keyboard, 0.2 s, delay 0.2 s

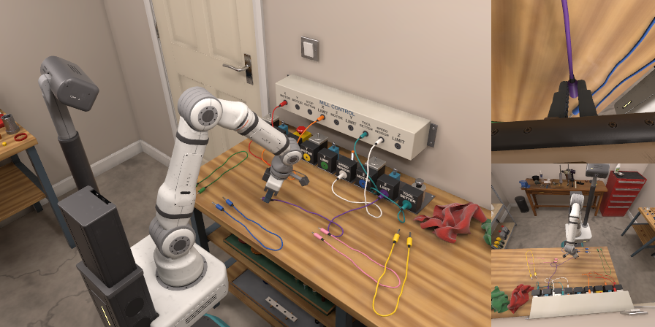R -18 1047 1229, -35 93 12, -33 0 -94, 12. Base. Camera 1110, -5 59 81, 100 9 0

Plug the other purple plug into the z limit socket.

> d31 r28 w3 e9 x12
